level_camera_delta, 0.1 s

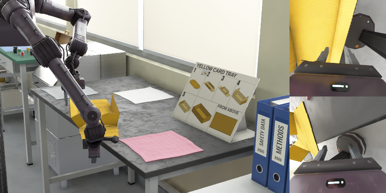R -219 771 1804, -12 70 70, 11 71 -69, 72. L -349 651 2138, -1 100 0, -96 0 -28, 58. Base. Camera 1523, 0 28 96, 100 0 0

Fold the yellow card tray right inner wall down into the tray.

R500500500 L499525498500509500500 B500500500
